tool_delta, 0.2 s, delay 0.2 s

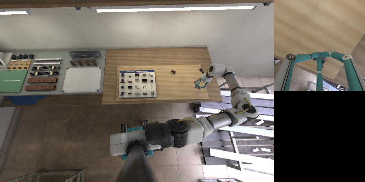R 569 1040 457, 0 100 0, 100 0 -4, 2, tips 0 -6 200, 7 4 199, -7 5 200. Base. Camera 1975, -1 93 36, 100 1 0

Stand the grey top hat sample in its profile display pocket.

R500373491500500490498t500505498i495497498m507495497 B500500500
